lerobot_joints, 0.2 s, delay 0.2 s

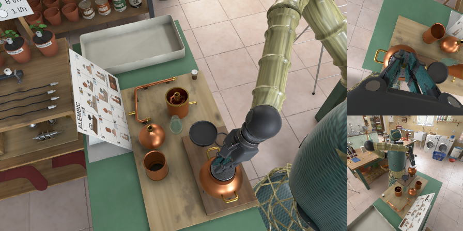R joints 129 1 96 117 106 66 63, 350 331 1056, 21 34 -92, 85 -52 0, 13. Torso joints 471. Camera 197 649 1903, 39 -36 -85, -75 -66 -6
{"j1.pos": 129.0, "j2.pos": 0.5, "j3.pos": 95.8, "j4.pos": 117.3, "j5.pos": 106.2, "j6.pos": 65.7, "j7.pos": 62.9, "grip.pos": 11, "t1.pos": 470.5}

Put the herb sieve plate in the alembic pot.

{"j1.pos": 128.4, "j2.pos": 0.0, "j3.pos": 94.5, "j4.pos": 118.1, "j5.pos": 104.9, "j6.pos": 64.5, "j7.pos": 63.8, "grip.pos": 0, "t1.pos": 470.6}
